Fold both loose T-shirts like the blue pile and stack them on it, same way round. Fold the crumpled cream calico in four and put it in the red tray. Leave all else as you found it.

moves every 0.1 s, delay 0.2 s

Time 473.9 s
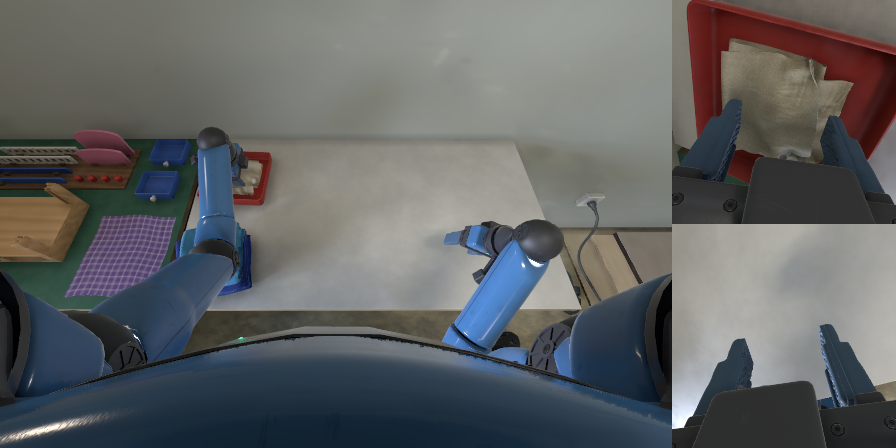C562 R579668323483591537592528473060e550653243 L419686397497595533495532406078e435636299

L481480503499499503500
L481480503498499504500
L481481503498498505504
L480482504498498505500
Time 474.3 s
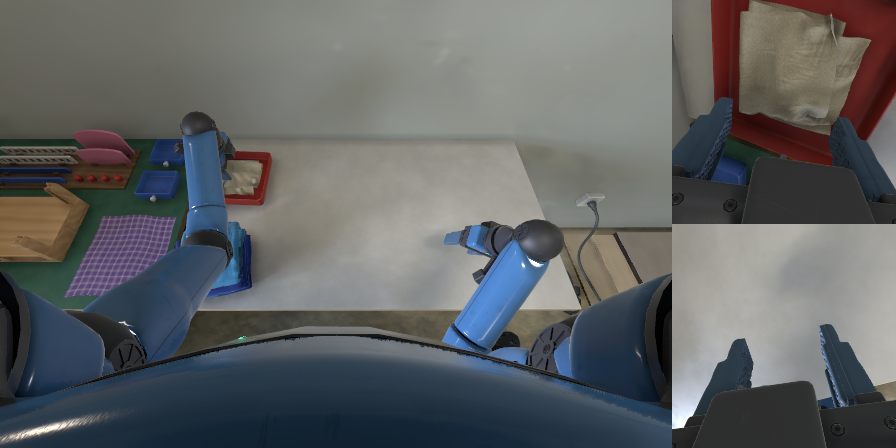C562 R579668323483591537592528473060e550653243 L410677398492595531495530405085e433633302

L480484504498499504500
L484486504499499503500
L488490502499499503500
L494495501
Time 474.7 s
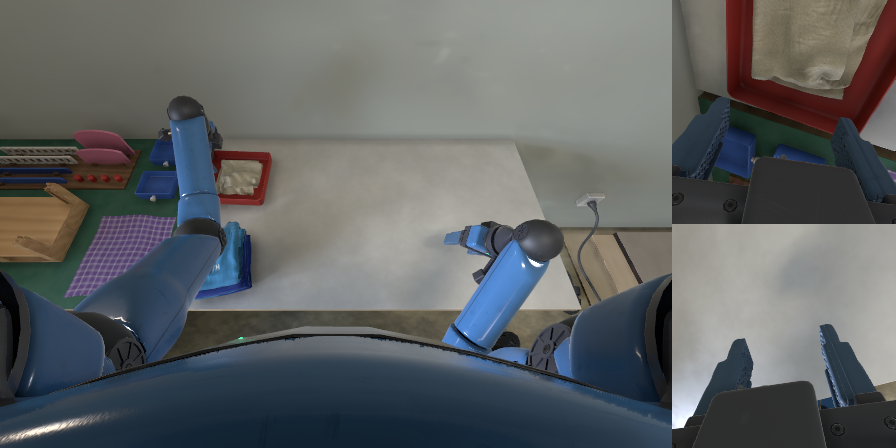C562 R579668323483591537592528473060e550653242 L402670400485595528495527404089e430629307

hold
L500499500
hold
L501499499
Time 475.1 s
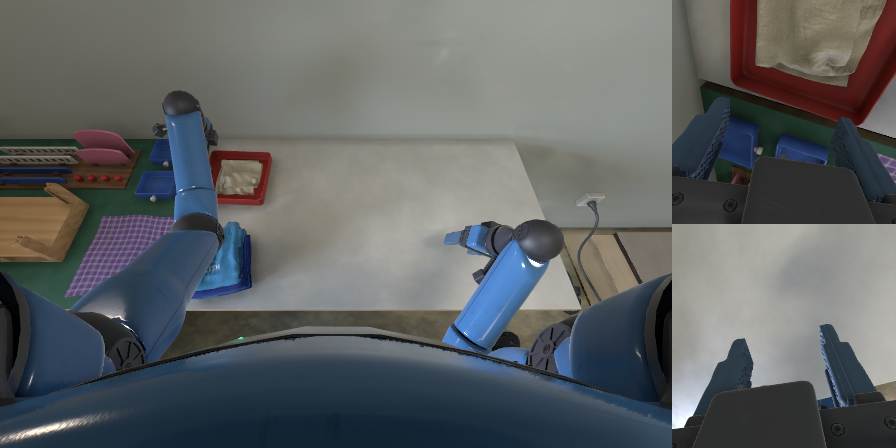C562 R579668323483591537592528473060e550653242 L399668400483595527496526404089e429627309

L509496495501500499500
L518491491502500498500
L528486484503499497500
L536482480503499496500
